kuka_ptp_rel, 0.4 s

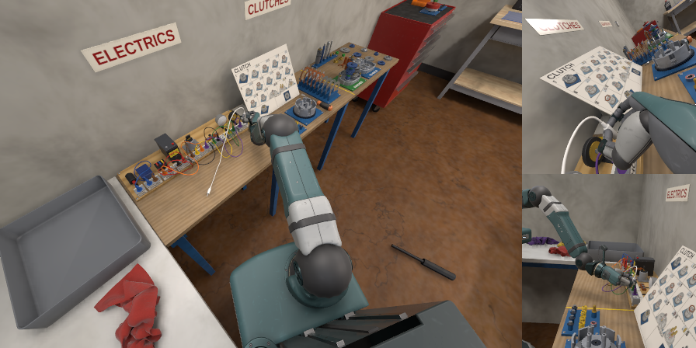R joints 4 70 71 -37 89, 874 -22 951, 81 55 -21, 53 -84 -13, 0, tips 17 37 105, 19 57 107, 6 45 62. Torso joints 686. Base. Camera 10 151 1629, 56 -18 -81, -30 -95 0

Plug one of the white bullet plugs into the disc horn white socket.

PTP_REL {A1 -0.18, A2 3.02, A3 -5.31, A4 2.28, A5 0.44}
SET_thumb({thumb_x -0.4, thumb_y -3.0, thumb_z 2.6})
SET_index({index_x -0.7, index_y 2.9, index_z 2.0})
